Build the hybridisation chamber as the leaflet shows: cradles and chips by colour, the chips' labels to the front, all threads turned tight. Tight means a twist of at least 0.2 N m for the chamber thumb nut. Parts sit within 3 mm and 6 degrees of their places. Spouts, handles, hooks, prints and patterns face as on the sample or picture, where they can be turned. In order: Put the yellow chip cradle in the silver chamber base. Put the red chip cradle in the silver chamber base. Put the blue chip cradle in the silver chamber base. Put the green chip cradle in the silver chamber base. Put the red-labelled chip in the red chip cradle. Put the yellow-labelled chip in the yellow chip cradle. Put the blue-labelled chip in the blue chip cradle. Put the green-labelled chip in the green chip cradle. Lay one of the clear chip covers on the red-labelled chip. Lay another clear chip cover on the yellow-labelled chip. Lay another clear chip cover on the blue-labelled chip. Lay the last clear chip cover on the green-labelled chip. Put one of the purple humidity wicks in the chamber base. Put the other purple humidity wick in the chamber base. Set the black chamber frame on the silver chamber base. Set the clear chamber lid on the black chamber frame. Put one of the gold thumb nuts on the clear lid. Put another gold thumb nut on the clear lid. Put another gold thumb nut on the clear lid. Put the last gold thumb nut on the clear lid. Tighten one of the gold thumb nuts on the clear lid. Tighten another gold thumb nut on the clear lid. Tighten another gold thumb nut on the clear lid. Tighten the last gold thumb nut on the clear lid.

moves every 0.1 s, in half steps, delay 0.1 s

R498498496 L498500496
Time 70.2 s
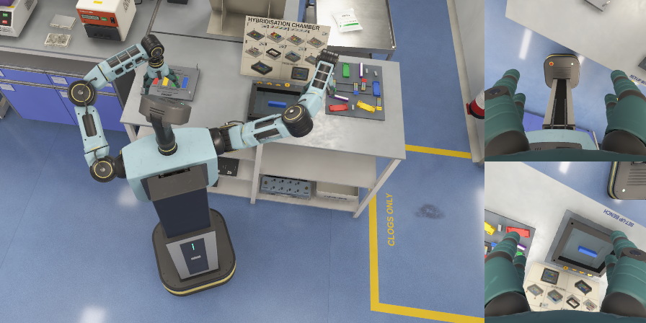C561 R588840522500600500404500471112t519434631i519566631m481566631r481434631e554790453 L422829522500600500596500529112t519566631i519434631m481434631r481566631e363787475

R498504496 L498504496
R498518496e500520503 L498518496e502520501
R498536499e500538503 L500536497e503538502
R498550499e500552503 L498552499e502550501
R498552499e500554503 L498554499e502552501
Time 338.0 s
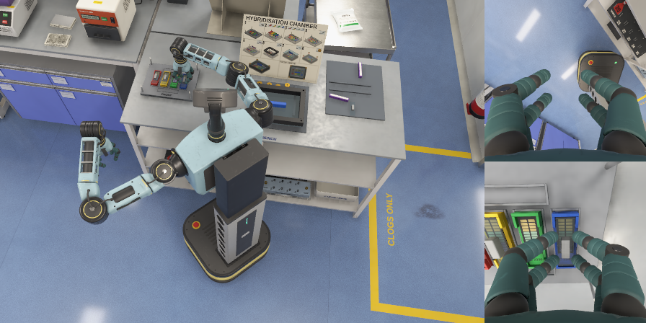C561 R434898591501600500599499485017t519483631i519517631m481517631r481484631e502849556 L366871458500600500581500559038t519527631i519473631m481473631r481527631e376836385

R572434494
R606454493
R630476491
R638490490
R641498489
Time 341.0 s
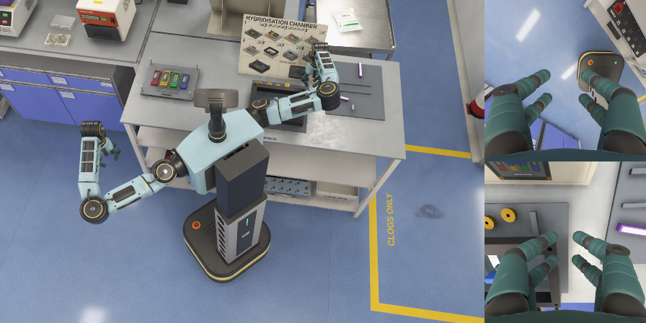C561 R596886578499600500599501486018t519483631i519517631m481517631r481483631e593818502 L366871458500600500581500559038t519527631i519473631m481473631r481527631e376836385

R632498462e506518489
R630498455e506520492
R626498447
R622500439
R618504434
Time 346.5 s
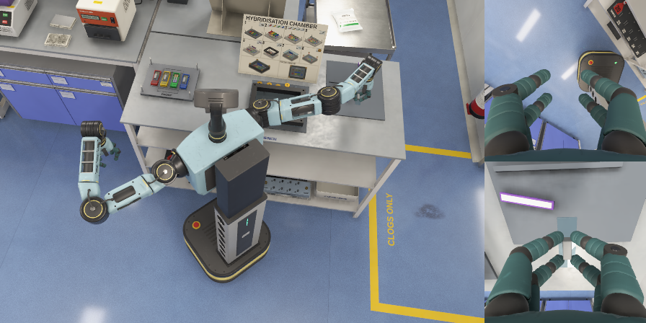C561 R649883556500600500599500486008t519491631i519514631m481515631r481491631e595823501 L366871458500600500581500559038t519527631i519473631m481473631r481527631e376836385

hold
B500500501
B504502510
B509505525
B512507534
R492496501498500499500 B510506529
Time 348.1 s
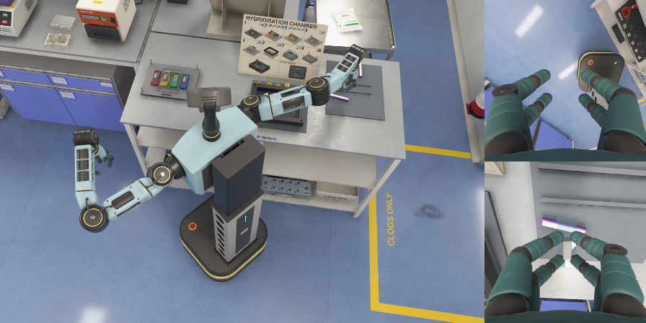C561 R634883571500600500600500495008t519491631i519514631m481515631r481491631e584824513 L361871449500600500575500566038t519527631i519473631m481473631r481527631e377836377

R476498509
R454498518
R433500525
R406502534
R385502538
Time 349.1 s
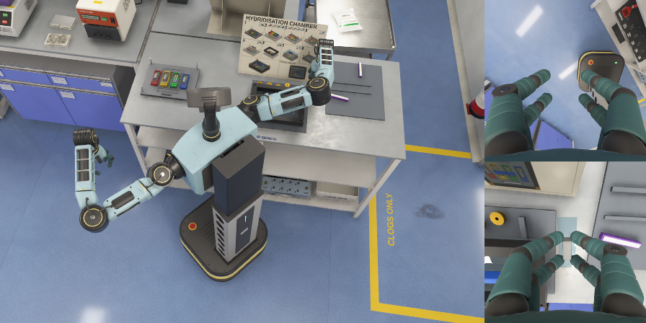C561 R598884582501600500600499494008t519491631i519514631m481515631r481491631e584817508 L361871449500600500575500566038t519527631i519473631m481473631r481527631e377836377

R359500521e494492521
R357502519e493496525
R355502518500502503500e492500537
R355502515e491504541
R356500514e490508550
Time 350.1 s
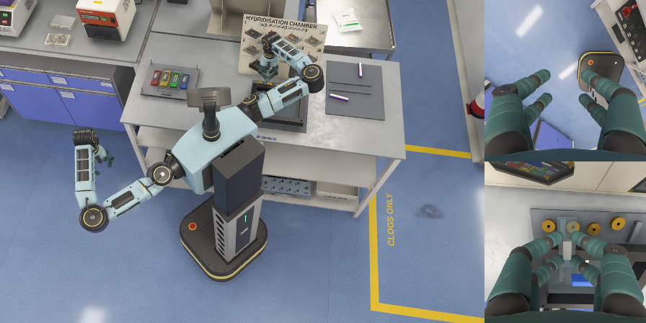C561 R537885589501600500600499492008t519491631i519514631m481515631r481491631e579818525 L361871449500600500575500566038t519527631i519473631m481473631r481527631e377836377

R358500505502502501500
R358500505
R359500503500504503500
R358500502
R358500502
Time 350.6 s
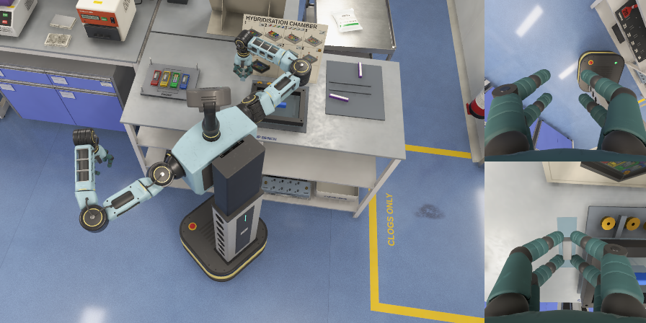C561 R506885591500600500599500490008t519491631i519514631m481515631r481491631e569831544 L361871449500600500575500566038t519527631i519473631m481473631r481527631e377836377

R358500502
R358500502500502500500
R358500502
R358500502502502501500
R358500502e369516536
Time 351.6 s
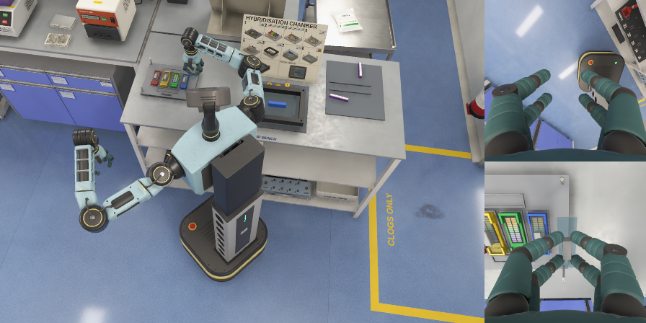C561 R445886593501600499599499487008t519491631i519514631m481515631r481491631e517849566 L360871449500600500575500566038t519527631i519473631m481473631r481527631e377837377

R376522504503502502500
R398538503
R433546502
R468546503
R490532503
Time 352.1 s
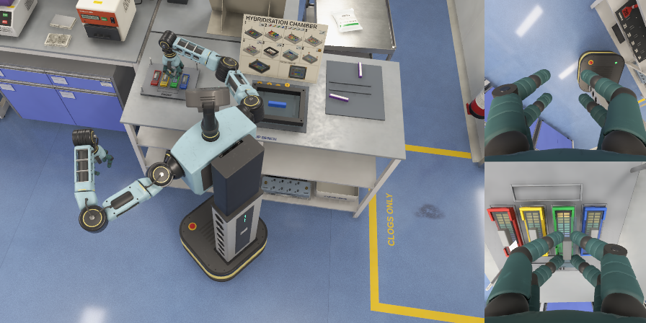C561 R421892593501600499599499486008t519491631i519514631m481515631r481491631e491847561 L360871449500600500575500566038t519527631i519473631m481473631r481527631e377837377

hold
R504506501
hold
hold
hold
hold
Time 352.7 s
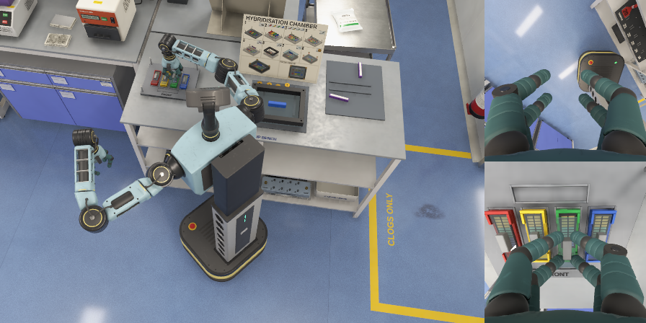C561 R421895593500600500599500486008t519491631i519514631m481515631r481491631e490848560 L360871449500600500575500566038t519527631i519473631m481473631r481527631e377837377

hold
R506500499
hold
hold
R504498501
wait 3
R504506498504500498500
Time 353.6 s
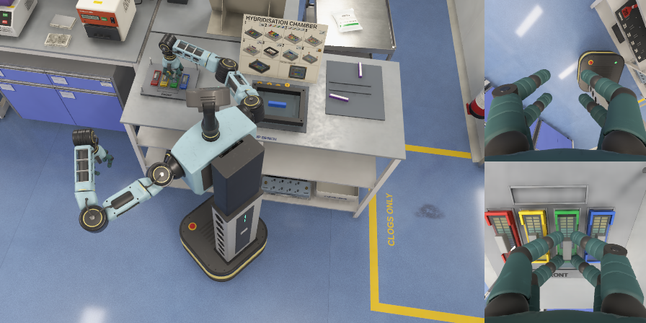C561 R421895593500600500599500486007t519491631i519514631m481515631r481491631e490848560 L360871449500600500575500566038t519527631i519473631m481473631r481527631e377837377

R504512498508500499500
R501516498508500499500
R503516500507500500500
R502512497
R504508495
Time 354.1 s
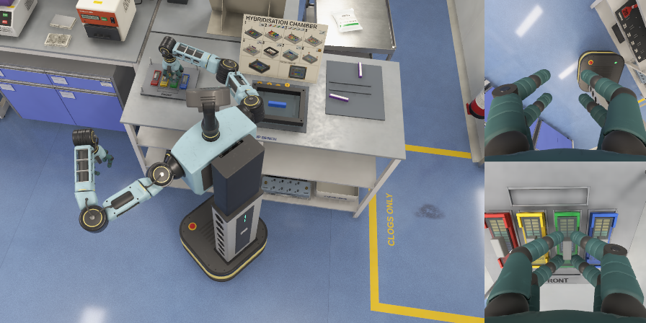C561 R421898593501600505599500486008t519491631i519514631m481515631r481491631e491850560 L360871449500600500575500566038t519527631i519473631m481473631r481527631e377837377

R502506497497500500500
R503504500494500501500
R503506500492500501500
R503506502492500501500
R503506500
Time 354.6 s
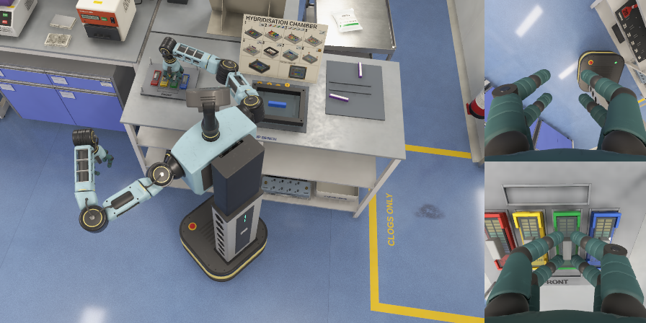C561 R421900593500600502599500486008t519491631i519514631m481515631r481491631e491850560 L360871449500600500575500566038t519527631i519473631m481473631r481527631e377837377

R503502500
R503500500
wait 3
Rt500503498i500493497r500506497
Rt500499500i500497499m500496499r500501499
Rt500495500i500501500m500501500r500495500
Rt500494500i500502500m500502500r500494500
Rt500494500i500503500r500493500
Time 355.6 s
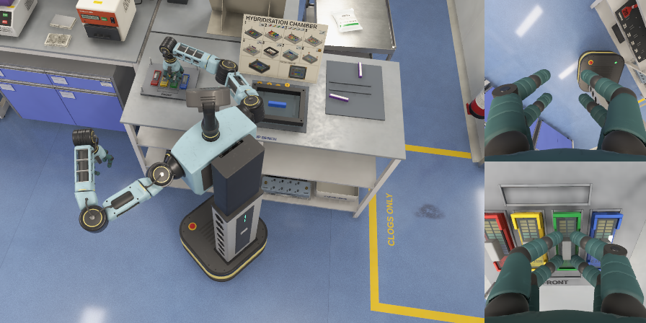C561 R421900593500600500599500486009t519489631i519514631m481514631r481490631e490850560 L360871449500600500575500566038t519527631i519473631m481473631r481527631e377837377

Rt500497500r500496500
Ri500501500
hold
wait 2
R503488500
R503474500
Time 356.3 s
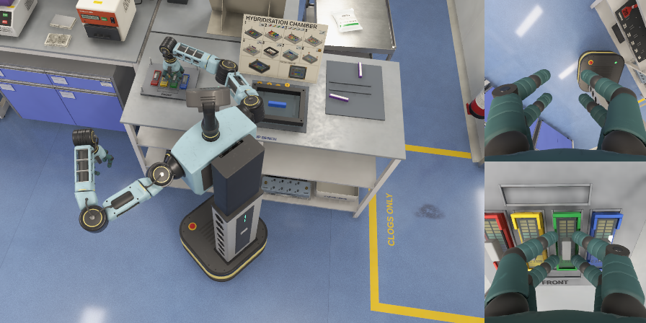C561 R421900593500600500599500486017t519484631i519516631m481516631r481484631e490850560 L360871449500600500575500566038t519527631i519473631m481473631r481527631e377837377

R503458500
R504450498
R504452498
R504462498
R503478500
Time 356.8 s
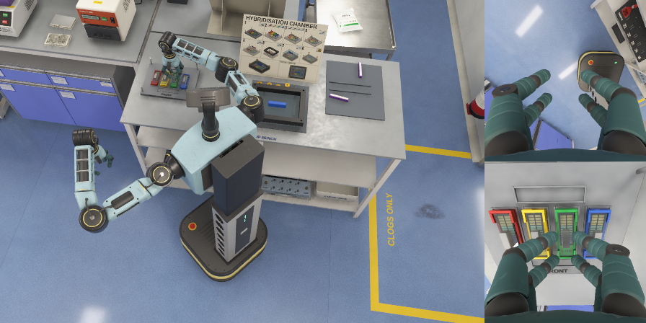C561 R421892593500600500599500486017t519484631i519516631m481516631r481484631e490847560 L360871449500600500575500566038t519527631i519473631m481473631r481527631e377837377

R503488500
hold
hold
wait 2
Rt500493503i500507503m500507503r500493503
Rt500477505i500523505m500523505r500477505
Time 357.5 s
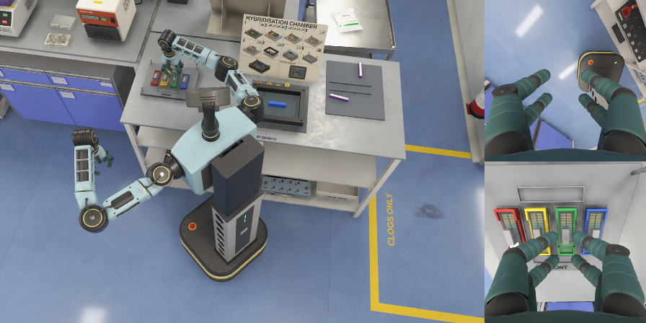C561 R421890593500600500599500486017t519483631i519517631m481516631r481484631e490846560 L360871449500600500575500566038t519527631i519473631m481473631r481527631e377837377

Rt500461502i500539502m500540502r500461502
Rt500460498i500542498m500543498r500458498
Rt500472496i500531496r500469496
Rm500517496
hold
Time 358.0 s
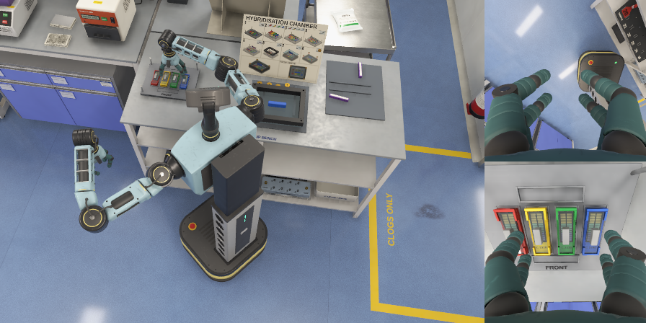C561 R421890593500600500599500486108t519437632i519561633m481561633r481439633e490846560 L360871449500600500575500566038t519527631i519473631m481473631r481527631e377837377

Rt500498499
R504498498t500505499i500495499m500495499r500504499
R514488498t500511500i500489500m500489500r500511500
R528480499t500512500m500488500
R561478499500504500500t500511500i500490500m500489500r500510500
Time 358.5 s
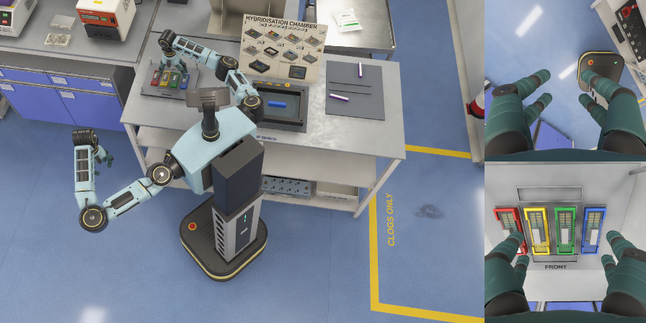C561 R422889593500600500599500486100t519442631i519558632m481558631r481441632e491846561 L360871449500600500575500566038t519527631i519473631m481473631r481527631e377837377

R594482496500510500500t500511499i500490499m500489499r500510499
R622488495500516500500t500511495i500490499m500489496r500509499
R638494494500522500500t500512489i500490494m500488491r500510495
R645498495497526500500t500517482i500488487m500483483r500511487
R646500496498528499500t500514485i500483482m500485484r500517482
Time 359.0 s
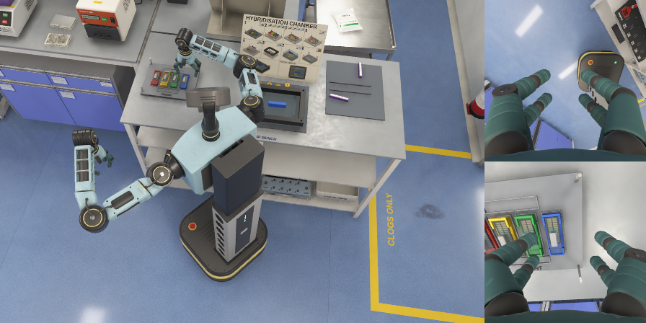C561 R447886593499600501597501475061t519464621i519541627m481538624r481458627e517849566 L360871449500600500575500566038t519527631i519473631m481473631r481527631e377837377

R646500493498530499500t500511489i500486485m500488487r500514484
R646498493498530499500t500509494i500490488m500492491r500511488
R646498493497532498500t500509497i500492493m500492495r500509493
R648498494497534498500t500510498i500492496m500491497r500508496
R646500493498536499500t500505499i500490498m500490499r500510498
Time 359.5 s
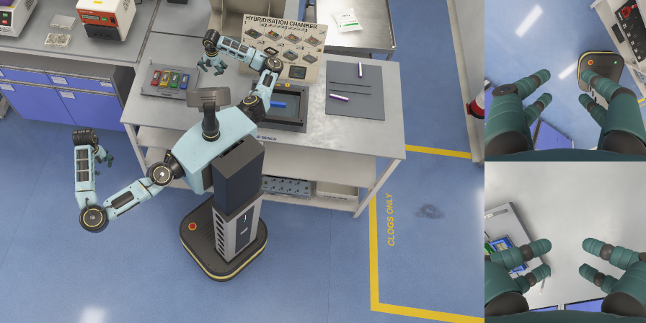C561 R474886592499600501590501456030t519479609i519525610m481524610r481475610e541847562 L361871449500600500575500566038t519527631i519473631m481473631r481527631e377837377

R646500493498536499500t500505500i500493499m500495500r500507499
R646498493498538499500i500495500m500495500r500505500
R646498493498538499500t500501500i500499499m500499499r500501499
R646498493498540499500t500502499i500496498m500495498r500504498
R643498493498540499500t500501499i500499499m500499499r500501499
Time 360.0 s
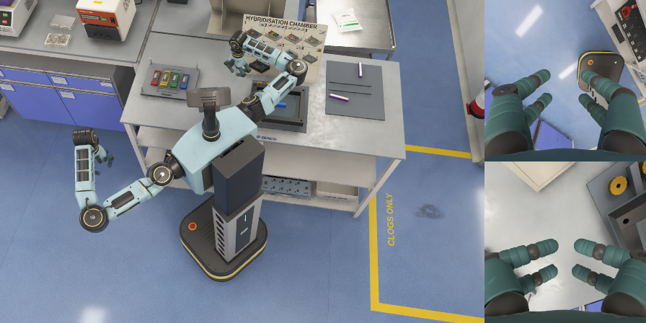C561 R505886591500600501574501433016t519485609i519517609m481516609r481483609e566835548 L361871449500600500575500566038t519527631i519473631m481473631r481527631e377836377

R643496493498540499500t500503499i500497499m500497499r500504499
R644498492500540500500t500502499i500497499m500497499r500503499
R644498492500540500500t500499501i500499501m500501501r500501501
R643498491500540500500
R644498489498540499500
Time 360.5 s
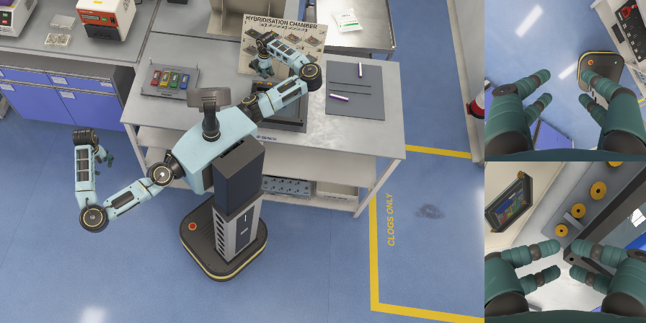C561 R536886590499600500551500414011t519487608i519514608m481513608r481486608e578820529 L361871449500600500575500566038t519527631i519473631m481473631r481527631e377836377

R644498489500540497500m500501501
R642498488500538497500e514486445
R644498486501538498500
R642498485501538498500
R643500483501538498500
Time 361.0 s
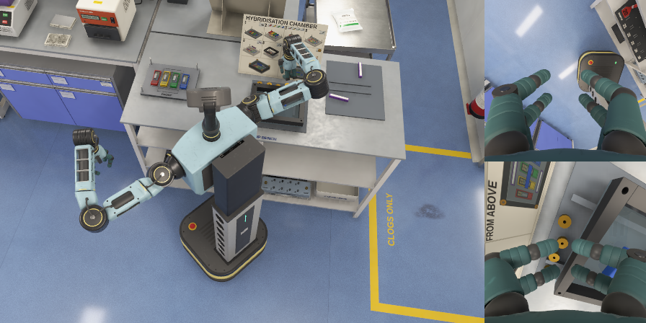C561 R567886588499600500524500403013t519486609i519515609m481515609r481486609e582815515 L361871449500600500575500566038t519527631i519473631m481473631r481527631e377836377

R643500481498536499500
R641500479498534499500
R641498477500534497500
R639498473500532497500e506518495
R638498464500532497500
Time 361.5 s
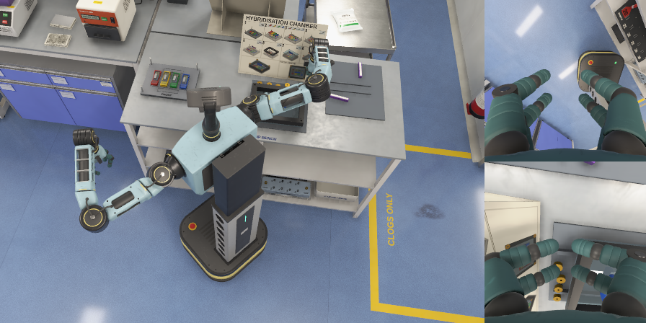C561 R597886584499600500498500400013t519486609i519515609m481515609r481486609e583815511 L361871449500600500575500566038t519527631i519473631m481473631r481527631e377836377

R634500456500530497500
R633506451500528497500
R627514448500526497500
R604538456500522497500
R575560467500520497500
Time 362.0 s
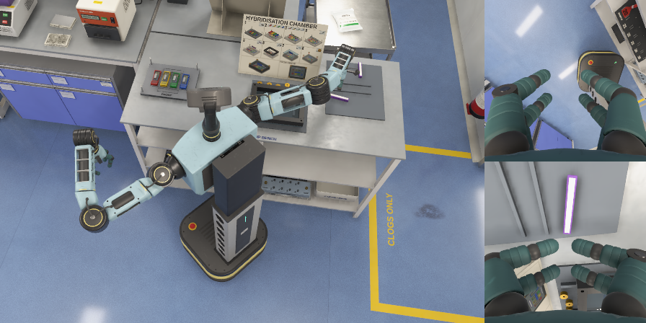C561 R628889573499600500475500403013t519486609i519515609m481515609r481486609e584821512 L361871449500600500575500566038t519527631i519473631m481473631r481527631e377836377

R543564483
R518556493
R503534500
hold
R497504500500500500500
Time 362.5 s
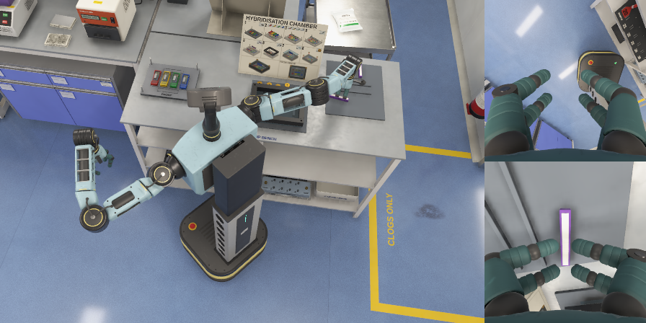C561 R633899571500600500470500405013t519486609i519515609m481515609r481486609e585827515 L361871449500600500575500566038t519527631i519473631m481473631r481527631e377836377

hold
hold
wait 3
R497498498
hold
R497498498
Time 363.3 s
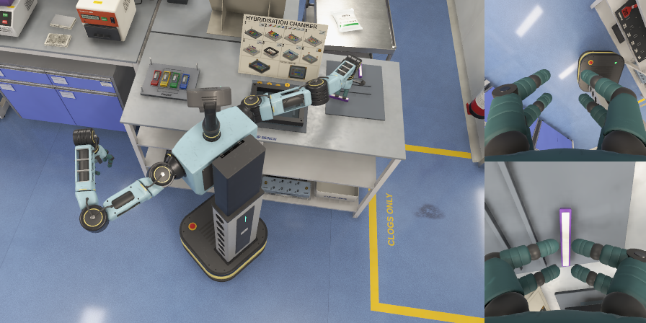C561 R633899571500600500470500405013t519486609i519515609m481515609r481486609e585827515 L361871449500600500575500566038t519527631i519473631m481473631r481527631e377836377

hold
hold
hold
R498510499
R498520499
R500532500
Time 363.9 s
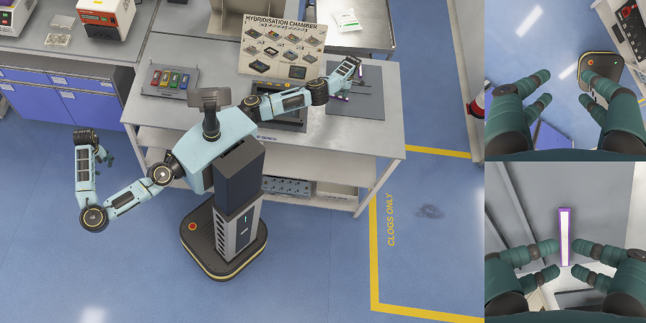C561 R633900571500600500470500405013t519486609i519515609m481515609r481486609e585827515 L361871449500600500575500566038t519527631i519473631m481473631r481527631e377836377

R500536500
R500536500
R500528497
R498518499
hold
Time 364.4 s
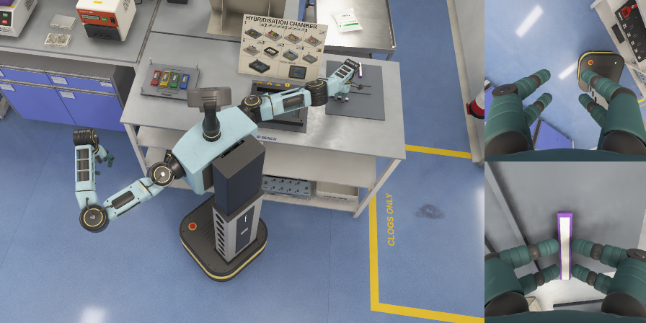C561 R633907571500600500470500405013t519486609i519515609m481515609r481486609e585830516 L361871449500600500575500566038t519527631i519473631m481473631r481527631e377836377

hold
Rt500505500i500495500m500495500r500505500
hold
Rt500505500m500495500r500505500
Rt500505500i500495500m500495500r500505500
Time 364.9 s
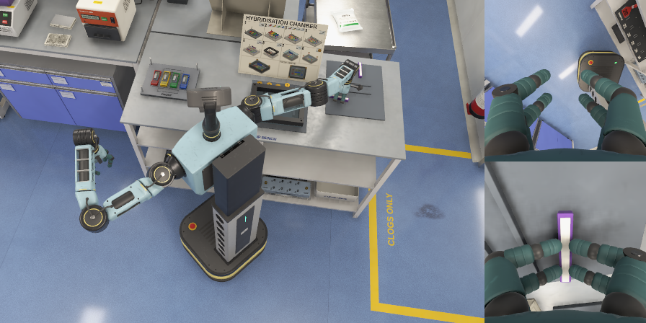C561 R633908571500600500470500405006t519489609i519511609m481511609r481489609e585831516 L361871449500600500575500566038t519527631i519473631m481473631r481527631e377836377

Rt500501499i500498499m500498499r500502499
Rt500503497i500496496m500495496r500504496
Ri500495496
hold
Ri500496497r500504497
hold
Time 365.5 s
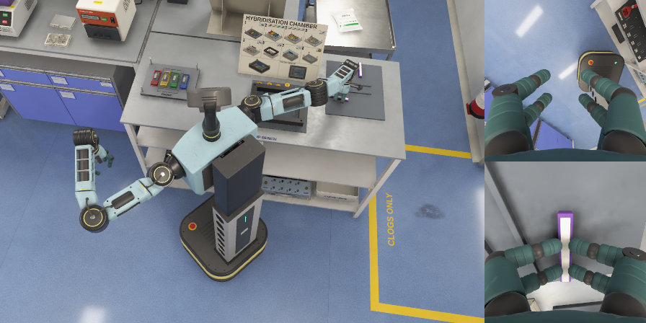C561 R633908571500600500470500405006t519489609i519511609m481511610r481489609e585831516 L361871449500600500575500566038t519527631i519473631m481473631r481527631e377836377

hold
R501490498
R501478498
R500456497
R496436499e501474486
R488412503e499464479
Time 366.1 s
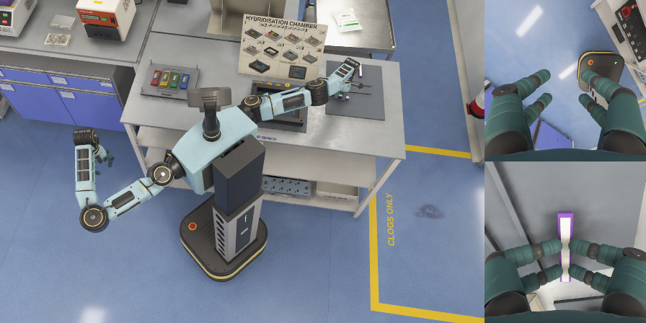C561 R633903571500600500470500405006t519489609i519511609m481511610r481489609e585829516 L361871449500600500575500566038t519527631i519473631m481473631r481527631e377836377

R473400509
R442414524500498500500
R408440538
R384470550
R373486552500498500500
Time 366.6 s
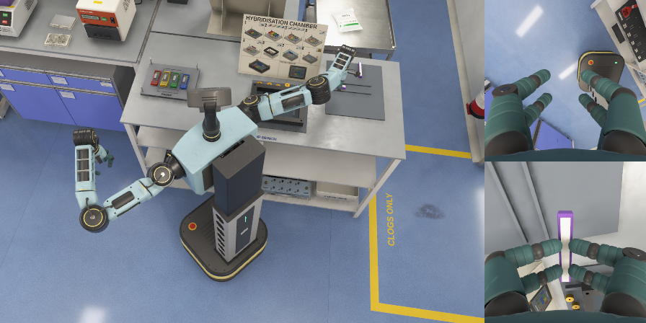C561 R622887576501600500471500404006t519489609i519511609m481511610r481489609e584820511 L361871449500600500575500566038t519527631i519473631m481473631r481527631e377836377

R366496547500496503500e493478500
R364500537500496503500e496486499
R361500527
R360500519500496503500
R358500512
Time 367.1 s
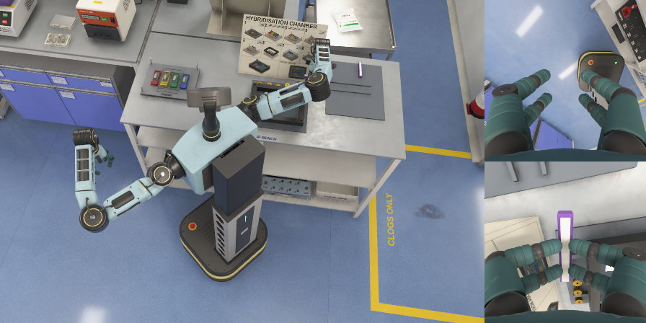C561 R594886585501600500473500404006t519489609i519511609m481511610r481489609e582814511 L361871449500600500575500566038t519527631i519473631m481473631r481527631e377836377

R357500509500496503500
R358500505
R358500502500496503500e493498522
R357500499e493502530
R358500498499496502500e493508540
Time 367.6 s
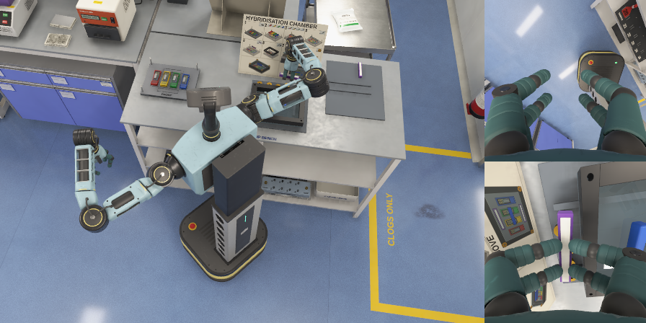C561 R564886587501600500475500403006t519489609i519511609m481511610r481489609e580811514 L361871449500600500575500566038t519527631i519473631m481473631r481527631e377836377

R358500495e490510546
R358500495500496503500e489520554
R359500493500496503500
R359500493
R360500492500496503500
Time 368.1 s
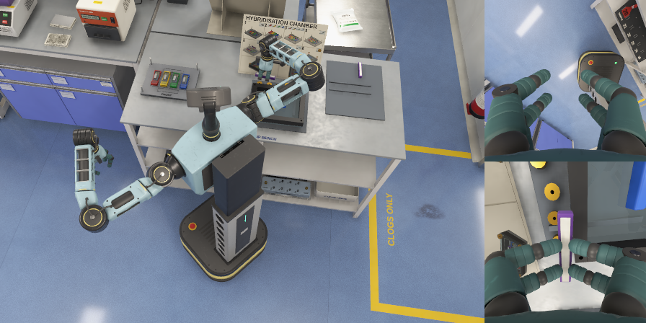C561 R534886586501600500478500403006t519489609i519511609m481511610r481489609e578814524 L361871449500600500575500566038t519527631i519473631m481473631r481527631e377836377

R359500491
R360500489500496503500
R360500489
R362498490500496503500
R363498489
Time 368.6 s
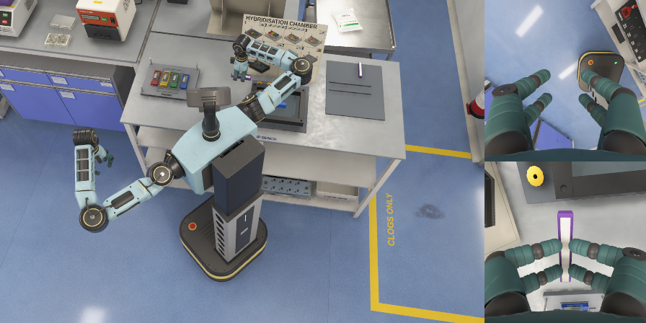C561 R504886584500600500480500402006t519489609i519511609m481511610r481489609e570827543 L361871449500600500575500566038t519527631i519473631m481473631r481527631e377836377

R363498489500496500500
R361500487e374600570
R358500488e367568559
R357498487502496501500e370532549
R360498486e376502541
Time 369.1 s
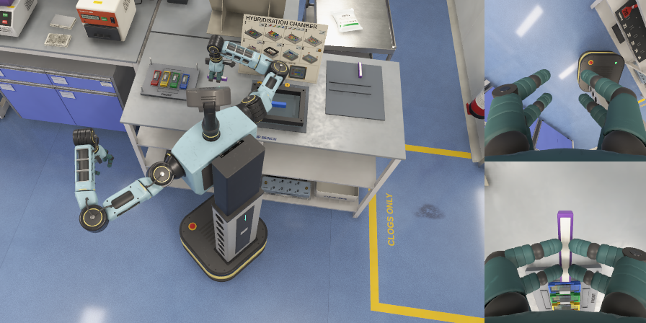C561 R474886582501600499482499402006t519489609i519511609m481511610r481489609e547850559 L360871449500600500575500566038t519527631i519473631m481473631r481527631e377836377

R361498487502496501500e377486532
R363498489502496501500e376474524
R363498489
R363498489
R363502489500498503500
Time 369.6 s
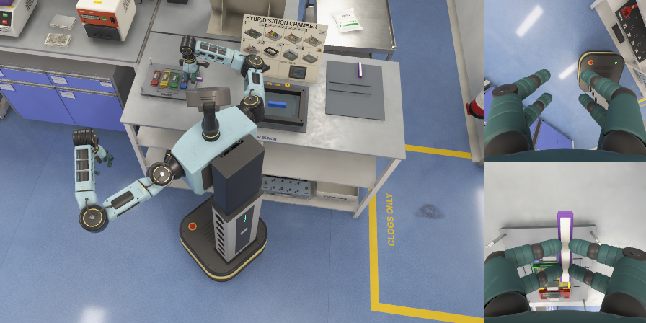C561 R444886580501600499485500401006t519489609i519511609m481511610r481489609e519849566 L360871449500600500575500566038t519527631i519473631m481473631r481527631e377836377

R363506489502496504500
R369516491
R393540492
R426562494
R460566497500498503500
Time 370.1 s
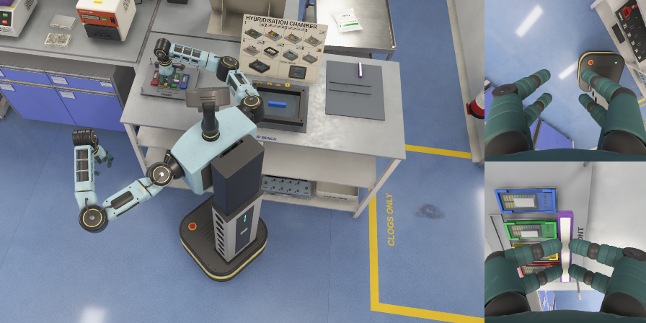C561 R415891578501600500486500401006t519489609i519511609m481511610r481489609e489847559 L360871449500600500575500566038t519527631i519473631m481473631r481527631e377836377

R484558501
R499538502
hold
hold
hold
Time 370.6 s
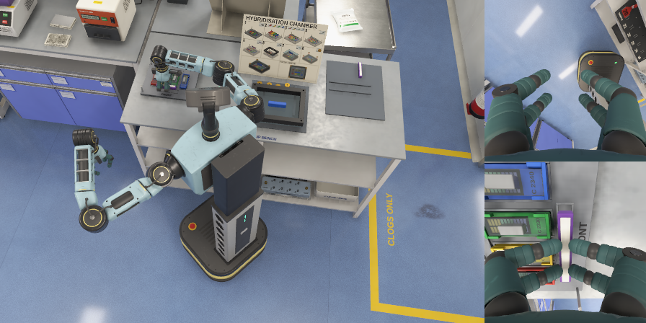C561 R413899578500600500487500401006t519489609i519511609m481511610r481489609e487850558 L360871449500600500575500566038t519527631i519473631m481473631r481527631e377836377

hold
hold
hold
R507500500
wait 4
R503508500502500504500
